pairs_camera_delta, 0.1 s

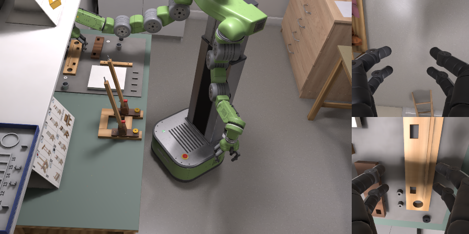R -585 -403 2242, -1 65 76, -100 2 -3, 78, tips 18 -47 147, 18 47 147, -18 47 147, -18 -47 147. L 250 204 1965, -10 65 76, 99 -3 16, 59, tips 19 38 146, 18 -38 146, -18 -38 146, -18 38 146. Base. Camera 1579, 10 -65 -76

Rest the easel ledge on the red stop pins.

R: position x=-1 y=+8 z=+9 rotation rx=-0.3 ry=+1.1 rz=+1.0 grip=+1 thumb thumb_x=+0 thumb_y=-1 thumb_z=+0 index index_x=+0 index_y=+0 index_z=+0 middle middle_x=+0 middle_y=+0 middle_z=+0 ring ring_x=+0 ring_y=+0 ring_z=+0 | L: position x=+0 y=+0 z=+0 grip=+1 thumb thumb_x=+0 thumb_y=+0 thumb_z=+0 index index_x=+0 index_y=-1 index_z=+0 middle middle_x=+0 middle_y=+0 middle_z=+0 ring ring_x=+0 ring_y=+1 ring_z=+0 | base forward=+0 left=+0 turn_left=+0.0
